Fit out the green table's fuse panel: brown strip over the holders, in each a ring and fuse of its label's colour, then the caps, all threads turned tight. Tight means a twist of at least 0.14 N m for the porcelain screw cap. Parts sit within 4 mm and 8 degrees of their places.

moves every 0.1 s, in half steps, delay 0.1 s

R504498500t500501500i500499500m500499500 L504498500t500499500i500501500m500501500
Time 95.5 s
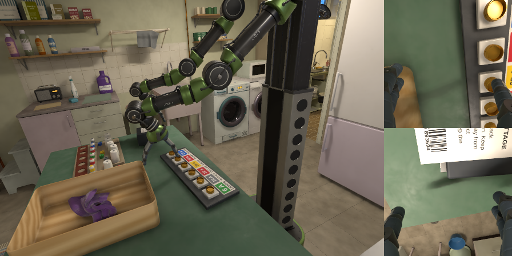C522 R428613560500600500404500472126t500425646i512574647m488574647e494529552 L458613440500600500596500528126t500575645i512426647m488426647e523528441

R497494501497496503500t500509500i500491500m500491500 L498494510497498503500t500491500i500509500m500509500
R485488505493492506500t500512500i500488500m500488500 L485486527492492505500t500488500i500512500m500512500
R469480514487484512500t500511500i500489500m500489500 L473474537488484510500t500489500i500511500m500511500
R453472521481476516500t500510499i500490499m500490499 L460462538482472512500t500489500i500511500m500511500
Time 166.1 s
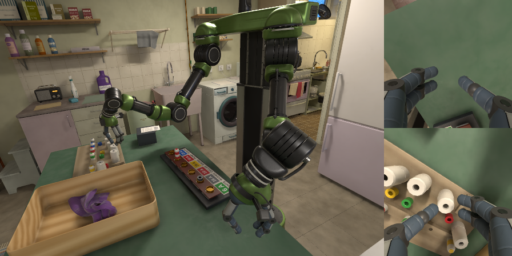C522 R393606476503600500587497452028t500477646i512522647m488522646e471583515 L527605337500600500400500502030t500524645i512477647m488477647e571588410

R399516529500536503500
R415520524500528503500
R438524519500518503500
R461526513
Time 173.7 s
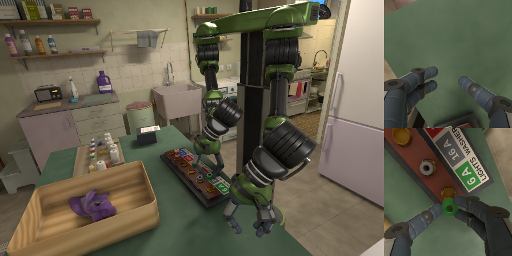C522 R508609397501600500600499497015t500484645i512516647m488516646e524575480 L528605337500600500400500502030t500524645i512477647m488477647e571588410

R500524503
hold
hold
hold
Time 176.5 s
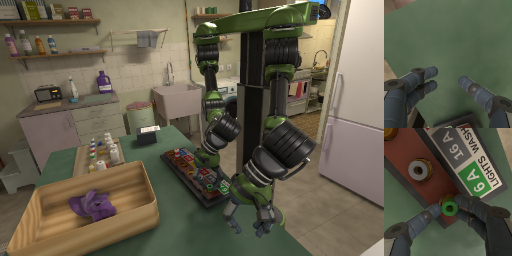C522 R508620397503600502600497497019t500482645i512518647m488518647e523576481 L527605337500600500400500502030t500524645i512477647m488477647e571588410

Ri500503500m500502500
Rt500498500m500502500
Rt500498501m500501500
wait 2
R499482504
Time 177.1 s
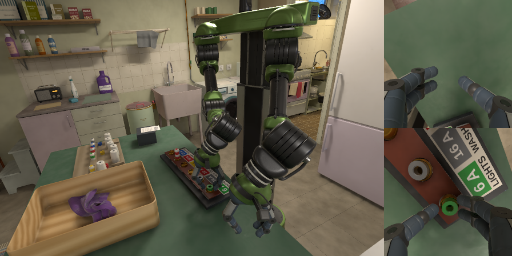C522 R508620397503600502600497497027t500477645i512521647m488522646e523576481 L527605337500600500400500502030t500524645i512477647m488477647e571588410

R493462507t500498500i500502500m500502500
R477440519499502499500
R454430534499504499500
R425438554500510500500
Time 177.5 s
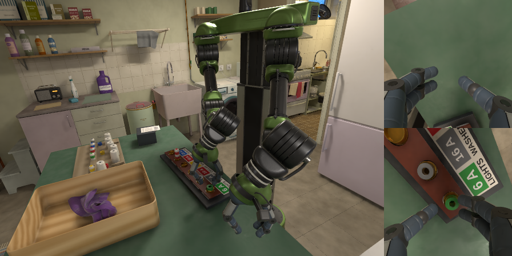C522 R506613398503600501600497496030t500476645i512523647m488523646e523576481 L528605337500600500400500502030t500524645i512477647m488477647e571588410

R402454570500516500500
R390474580501520501500
R384484583501520501500
R384492583501518501500
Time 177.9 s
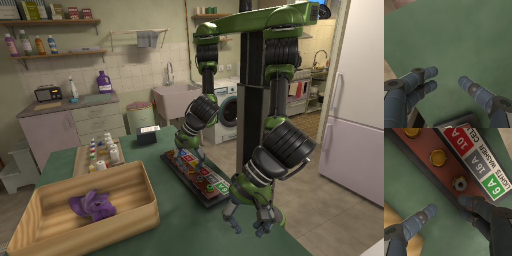C522 R490606409503600501599497487031t500475645i512523647m488523646e516580486 L527605337500600500400500502030t500524645i512477647m488477647e571588410

R384494583501518501500
R384494583500518500500
R383494582501518501500
R383496582501518501500
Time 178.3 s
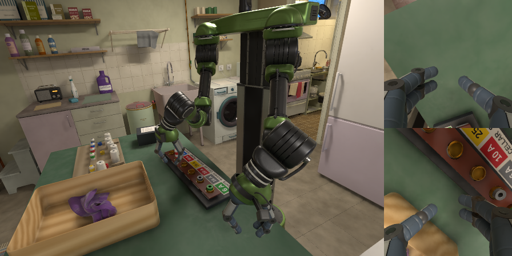C522 R470605423503600501597497477031t500475645i512523647m488523646e507585493 L528605337500600500400500502030t500524645i512477647m488477647e571588410

R383496582500516503500
R384494583499516501500
R384494583499516501500
R384494583501518501500
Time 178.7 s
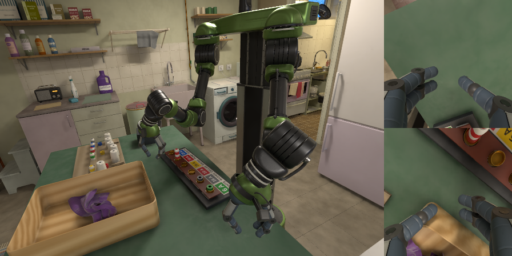C522 R450604436503600500595498468031t500475645i512523647m488523646e499588499 L527605337500600500400500502030t500524645i512477647m488477647e571588410

R384494583501518501500
R384494583501518501500
R383494582500518503500
R383494582500518503500
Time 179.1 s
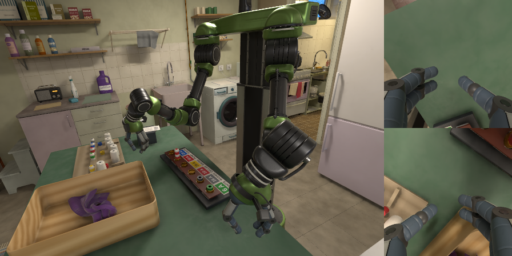C522 R430604450503600501591498458031t500475645i512523647m488523646e490588504 L527605337500600500400500502030t500524645i512477647m488477647e571588410

R384496583499518501500
R384496583499518501500
R384496583499518501500
R383494582500516503500
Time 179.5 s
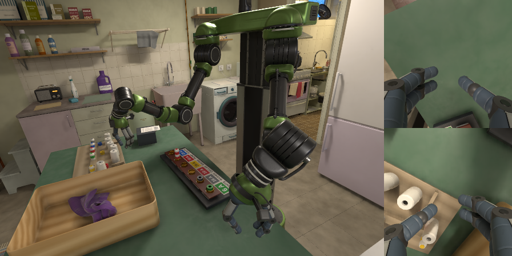C522 R410603463502600500586498448031t500475645i512523647m488523646e480586509 L527605337500600500400500502030t500524645i512477647m488477647e571588410

R384494583501516501500
R384494583501518501500
R384496583499518501500
R384500583499520501500
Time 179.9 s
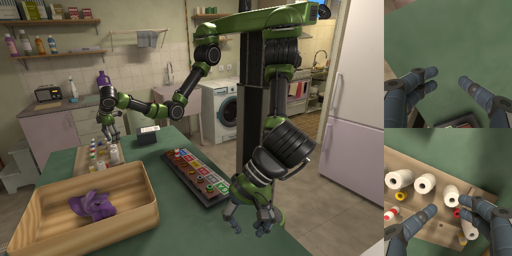C522 R390602477502600500580499440031t500475645i512523647m488523646e469581513 L527605337500600500400500502030t500524645i512477647m488477647e571588410

R387508580500518503500
R401526571500516503500
R419544561500512503500
R448552539
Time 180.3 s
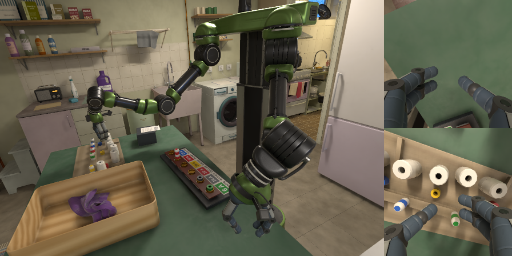C522 R371605490501600500573499432031t500475645i512523647m488523646e458573517 L527605337500600500400500502030t500524645i512477647m488477647e571588410

R474548522
R492530509
hold
R501504501
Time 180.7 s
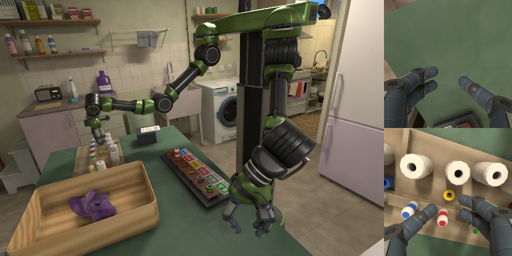C522 R366612493501600500572499431031t500475645i512523647m488523646e455571520 L527605337500600500400500502030t500524645i512477647m488477647e571588410

hold
hold
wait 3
R504498501
hold
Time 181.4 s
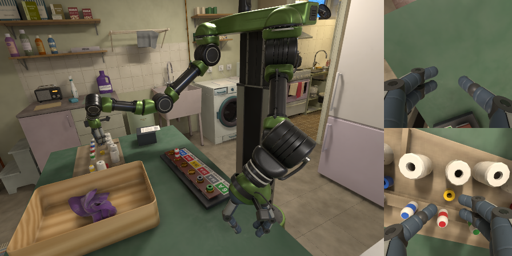C522 R366613493501600500572499431031t500475645i512523647m488523646e455571520 L527605337500600500400500502030t500524645i512477647m488477647e571588410

hold
hold
R501514501
R500532500
R500552500
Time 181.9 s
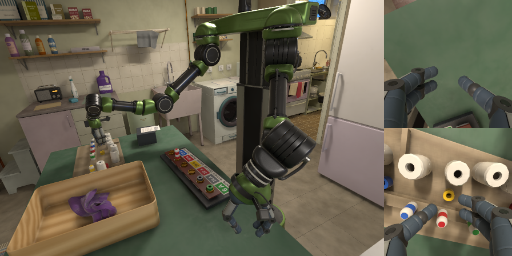C522 R366613493501600500572499431031t500475645i512523647m488523646e455571520 L527605337500600500400500502030t500524645i512477647m488477647e571588410

R500562500t500503500i500497500m500497500
R503558500t500503499m500499500
R504546501t500503500i500497500m500498500
R503526503t500503499i500498499
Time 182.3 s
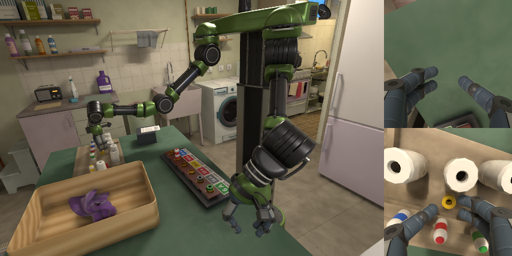C522 R366623493501600500572499431027t500477645i512522647m488522646e456572520 L527605337500600500400500502030t500524645i512477647m488477647e571588410

Rt500505499i500496499m500496500
Rt500501500i500499500m500500501
R501498501t500503500i500497500m500498500
Rt500503501i500496501m500496500
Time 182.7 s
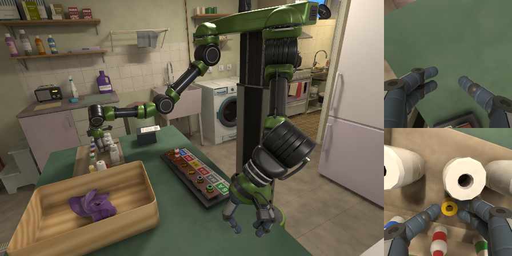C522 R366626493501600500572499431021t500481644i512519646m488520646e456573520 L527605337500600500400500502030t500524645i512477647m488477647e571588410

Rm500495500
Rt500499500i500501500m500495500
Rt500501499i500498499m500499499
Rt500505498i500496498m500498499
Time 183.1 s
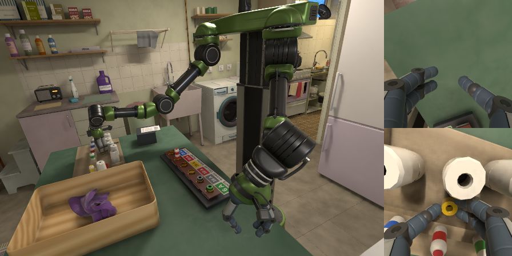C522 R366626493501600500572499431018t500482646i512517647m488518647e456573520 L527605337500600500400500502030t500524645i512477647m488477647e571588410

Rt500509497i500493498m500496498
Rt500507498i500495499m500496499
R503496503
R503482503
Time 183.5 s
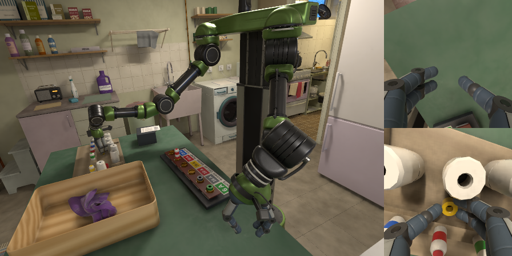C522 R366626493501600500572499431016t500483645i512516646m488518646e456573520 L527605337500600500400500502030t500524645i512477647m488477647e571588410

R503462503i500495498m500495498
R510434498
R524414492
R553414478500490500500t500506498
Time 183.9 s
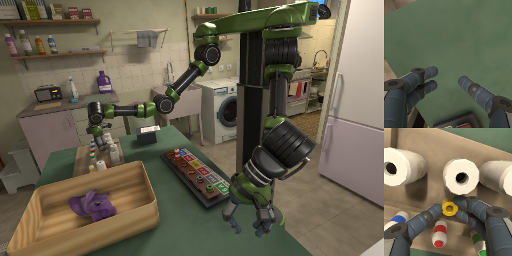C522 R367621493501600500572499431016t500483645i512516646m488518646e456573520 L527605337500600500400500502030t500524645i512477647m488477647e571588410

R585428464500480500500i500495498m500495498
R612454454500472500500t500507497i500494498m500494498
R623474448500470500500t500508497
R627488446501470499500
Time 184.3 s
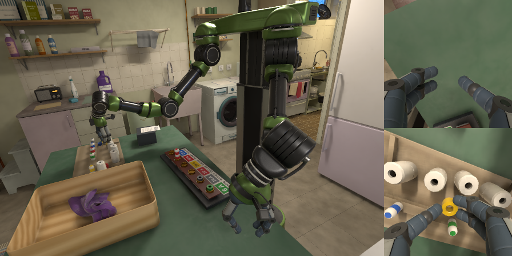C522 R378609487500600500578500437016t500483645i512516646m488517646e463579519 L527605337500600500400500502030t500524645i512477647m488477647e571588410

R627494446500470497500t500507498
R628498445500470497500
R630498446499470499500
R630498446500470500500
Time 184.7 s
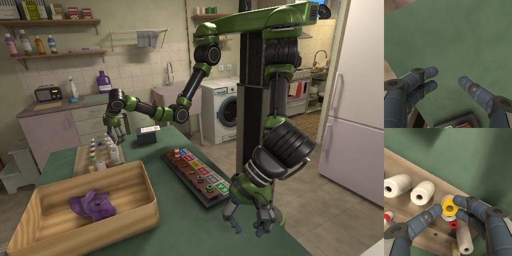C522 R400607478500600500588500452016t500484645i512516646m488517646e476589518 L527605337500600500400500502030t500524645i512477647m488477647e571588410

R628498447500470500500
R627498446500470500500
R627498446500470497500
R627498446500470497500
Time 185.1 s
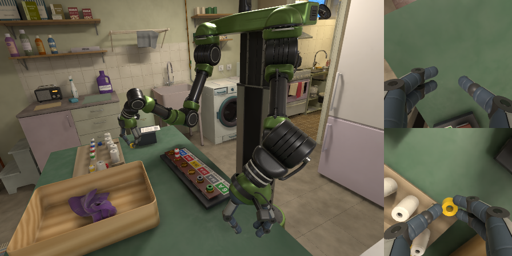C522 R421607468499600500595500468016t500484645i512516646m488517646e489595517 L528605337500600500400500502030t500524645i512477647m488477647e571588410

R627498446500470497500
R627498446499470499500
R627498446499470499500
R628498447499470499500
